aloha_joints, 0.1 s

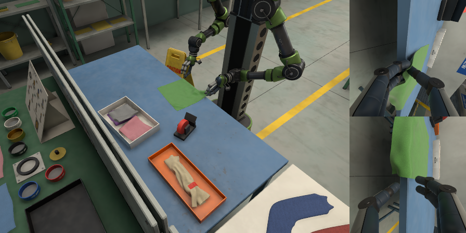R joints -9 -47 135 8 -68 -11, 315 -139 17, 81 33 -49, 48 10 87, 32, tips 0 -26 146, 12 24 147, -12 24 147. L joints -69 -44 113 -111 -68 -57, 331 114 16, 85 -17 -50, 50 0 86, 0, tips 0 5 146, 12 -3 147, -12 -4 147. Torso joints 578. Base. Camera 1140 888 944, -40 -57 -72, -80 60 -3
[-1.208, -0.767, 1.970, -1.936, -1.185, -0.996, 0.00, 0.000, 0.005, 0.146, 0.012, -0.003, 0.147, -0.012, -0.004, 0.147, -0.164, -0.826, 2.358, 0.146, -1.191, -0.201, 0.26, 0.000, -0.026, 0.146, 0.012, 0.024, 0.147, -0.012, 0.024, 0.147, 0.578, 0.000, 0.000, 0.000]

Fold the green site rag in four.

[-1.208, -0.767, 1.971, -1.936, -1.186, -0.997, 0.00, 0.000, -0.013, 0.136, 0.012, 0.011, 0.140, -0.012, 0.011, 0.140, -0.305, -0.829, 2.381, -0.046, -1.231, -0.097, 0.26, 0.000, -0.026, 0.146, 0.012, 0.024, 0.147, -0.012, 0.024, 0.147, 0.578, 0.000, 0.000, 0.000]
